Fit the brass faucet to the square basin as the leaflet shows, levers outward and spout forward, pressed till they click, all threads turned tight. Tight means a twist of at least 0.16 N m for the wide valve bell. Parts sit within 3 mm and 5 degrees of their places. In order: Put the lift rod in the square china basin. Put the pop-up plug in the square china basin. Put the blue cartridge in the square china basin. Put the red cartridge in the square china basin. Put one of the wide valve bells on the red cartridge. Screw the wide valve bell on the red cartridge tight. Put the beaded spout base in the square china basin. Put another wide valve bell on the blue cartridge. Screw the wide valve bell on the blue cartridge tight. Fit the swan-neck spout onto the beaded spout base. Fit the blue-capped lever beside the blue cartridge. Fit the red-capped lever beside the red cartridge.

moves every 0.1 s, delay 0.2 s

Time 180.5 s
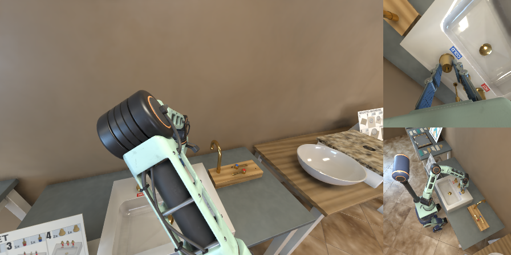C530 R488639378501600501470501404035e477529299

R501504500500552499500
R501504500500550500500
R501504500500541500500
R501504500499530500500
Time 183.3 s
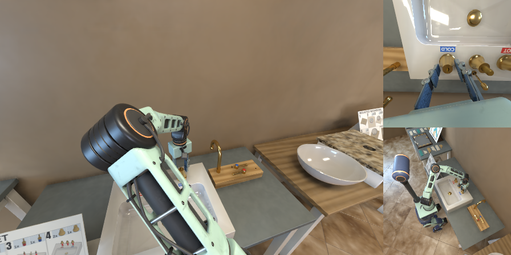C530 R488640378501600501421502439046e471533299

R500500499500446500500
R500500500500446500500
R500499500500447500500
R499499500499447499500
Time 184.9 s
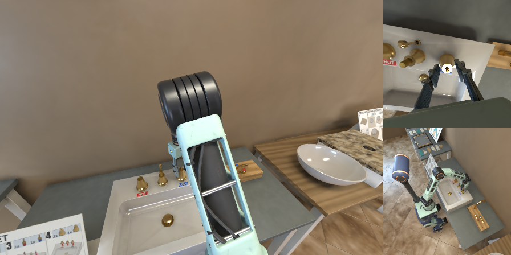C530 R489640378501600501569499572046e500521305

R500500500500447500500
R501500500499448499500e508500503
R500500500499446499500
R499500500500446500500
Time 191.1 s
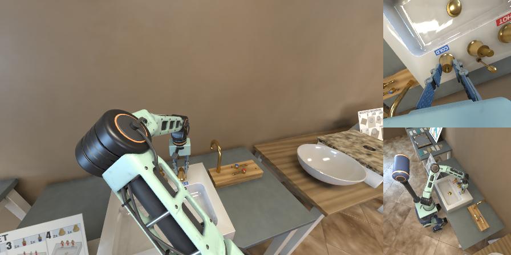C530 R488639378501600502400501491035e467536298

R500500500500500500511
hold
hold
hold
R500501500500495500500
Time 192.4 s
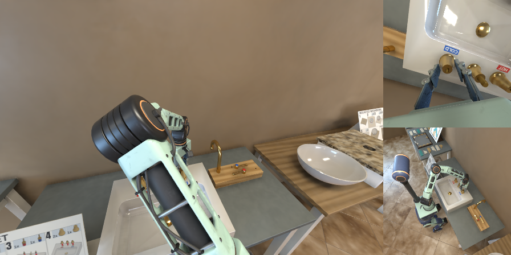C530 R488640378501600501445501417046e475531300

R500500500500448500500
R500500500500447500500
R501499500500448500500
R500499500500448499500
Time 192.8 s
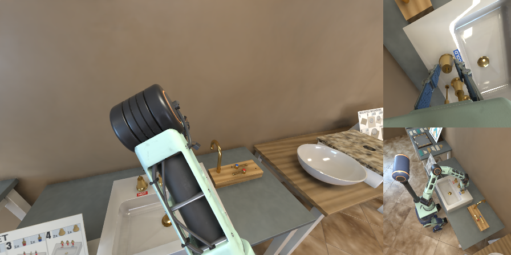C530 R488640378501600501531501405046e485525301

R499500500500448499500
R500500500500448500500
R501500500499448500500
R500500500499448500500
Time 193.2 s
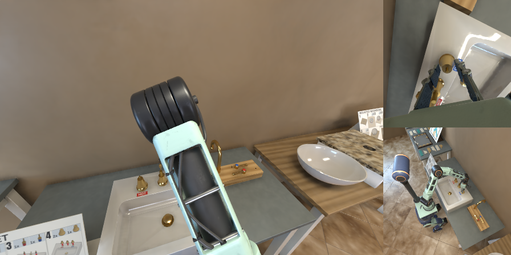C530 R488640378502600502585499447046e490523302

R499500500500448500500e511497502
R500499500500447500500
R500500500500447499500
R500500500500447499500
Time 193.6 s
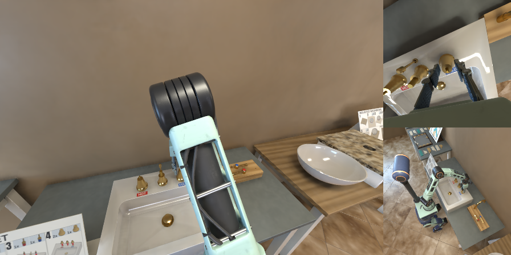C530 R488640378501600501597499524046e496522304

R500500500500448500500
R501499500500449500500
R501500500499448499500
R500500499499448499500
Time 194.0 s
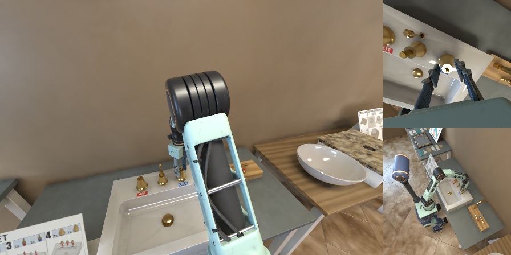C530 R488640378501600502550498587046e502520306

R499500500500448500500
R500500500500448500500
R500500500500448500500
R500500500499447499500e508500503
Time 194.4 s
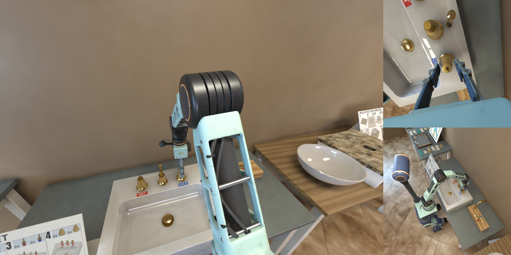C530 R488640378501600501473499596046e507520307

R500500500500448499500
R500500500500447500500
R501500500499448500500
R500500500499453499500
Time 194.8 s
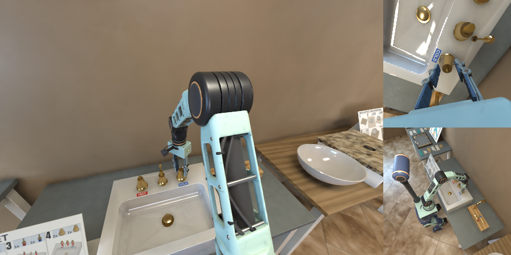C530 R488640378501600501412501547046e512520309

R499500500500462500500
R500500500500475500500
R501500500500488500500
hold
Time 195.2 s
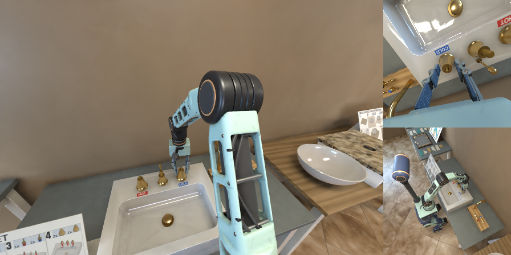C530 R488640378501600501401501485046e517520310

hold
R500500500500501500460
R500500500500500500460
R500500500500500500460
R500500500500500500462
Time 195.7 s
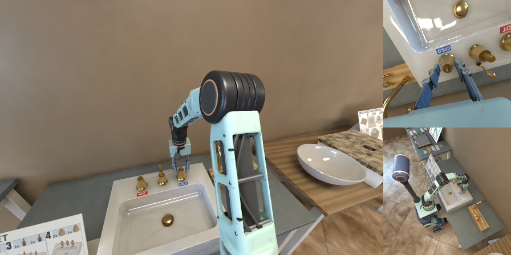C530 R488640378501600501402502479043e517521311

hold
hold
hold
hold
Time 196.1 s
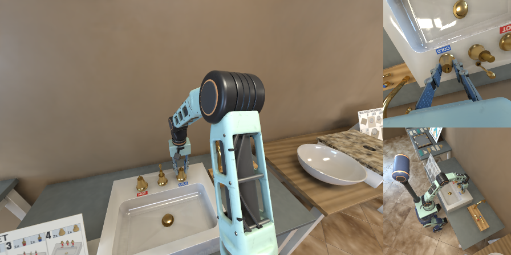C530 R488640378501600501402501479035e517521311

R501500500500511500500
R501500500500524500500
R501500500500538500500
R501500500500548500500
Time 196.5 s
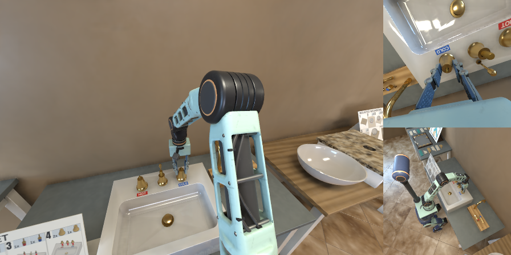C530 R488640378501600501400501490035e517520310

R501500500501551500500e486499495
R501500500501554501500
R501500500501554501500
R501500500500553500500
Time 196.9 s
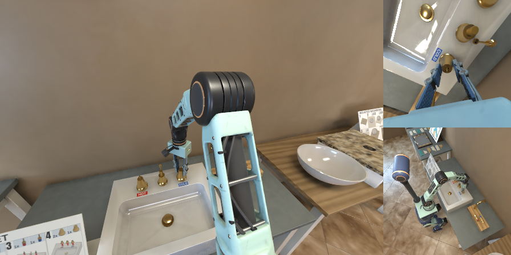C530 R488640378501600501418500558035e513520309

R501501500500552500500
R501501500500553500500
R501501500500552500500
R501501500500553500500e485501496
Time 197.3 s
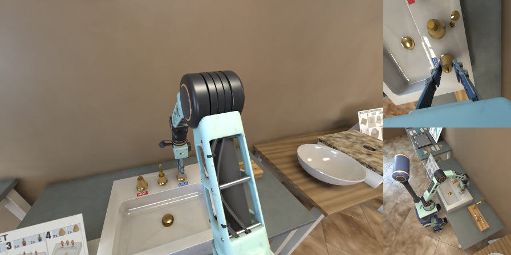C530 R488640378501600501485499599035e508520307

R501501500500552500500
R501501500500552500500
R501501500501553500500
R501501500501552500500
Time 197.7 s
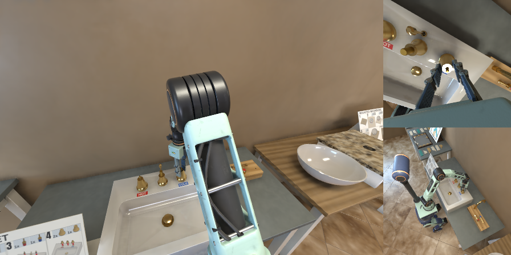C530 R488640378501600501561499579035e502521306

R501501500500552500500
R501501500500553500500e484504496
R501501500500553500500
R501501500500553500500
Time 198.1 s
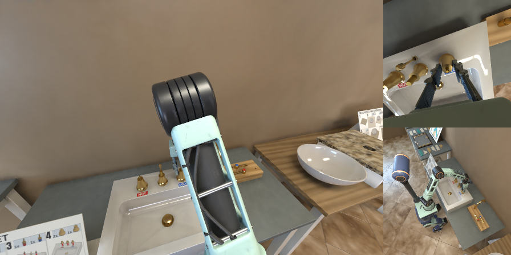C530 R488640378501600501599499510035e497521304

R501501500501552500500
R501502500501552500500
R501502500500553500500e482507496
R501502500500552501500
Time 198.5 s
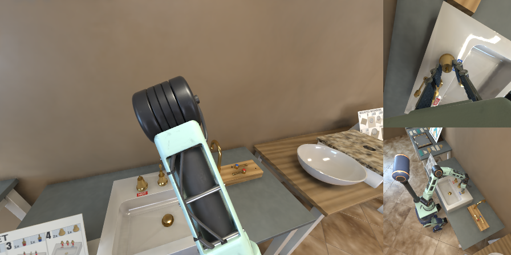C530 R488640378501600501576500435035e491523303

R501502500500553500500
R501502500500552500500
R501502500500553500500
R500502500500551499500e479512495
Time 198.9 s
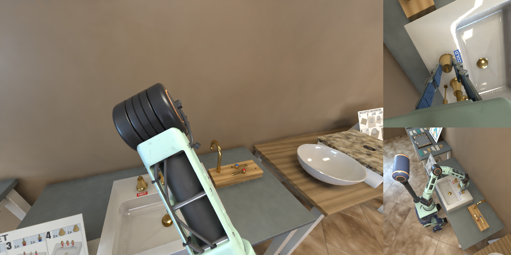C530 R488640378501600501497501400035e482527301

R500502500500541499500
R501502500500531499500
R501502500500523500500
R501502500500518500500
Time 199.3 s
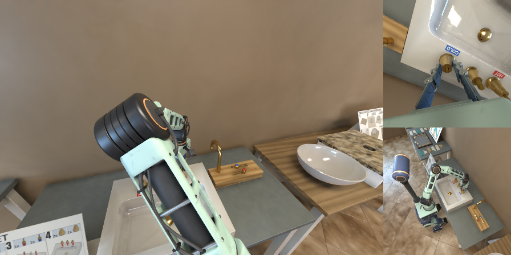C530 R488639378501600501442501419035e477530300

R501502500500515500500
R500503500500515499500
R500503500500512499500
R500503500500508499500
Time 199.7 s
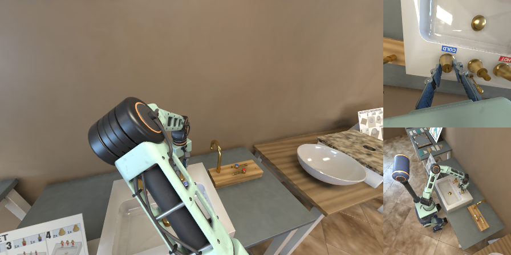C530 R488639378501600501422501437034e474531299

R500503500500505499500
R500503500500505499500
R500503501500505500500
R500503501500506500500
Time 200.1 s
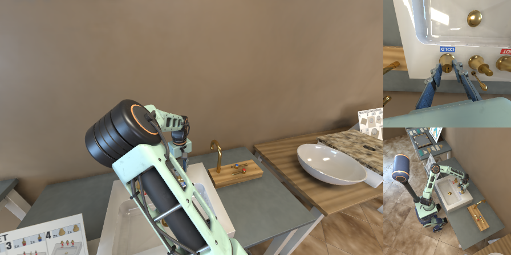C530 R488639378501600501416501446034e472532299

R500500500500499500500
hold
hold
hold
